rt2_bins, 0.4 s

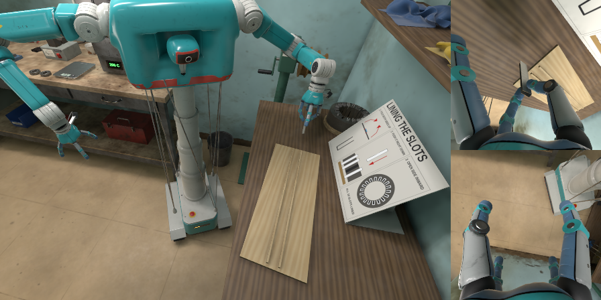R 103 -486 918, -25 2 -97, 87 45 -21, 126, tips 0 -73 123, 72 0 123, 0 72 123, -72 0 123. L 291 488 1036, 20 -15 -97, 59 81 0, 7, tips 0 11 123, 98 0 107, 0 -9 124, -97 0 107. Base. Camera 933 -71 1605, -67 21 -71, 27 96 3

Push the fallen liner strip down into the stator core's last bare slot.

0 128 129 128 128 128 128 0 128 128 128 128 128 128 128 128 128 128 128 128 127 128 128 128 128 128 242 128 130 128 128 128 128 128 129 128 128 128 128 128 128 128
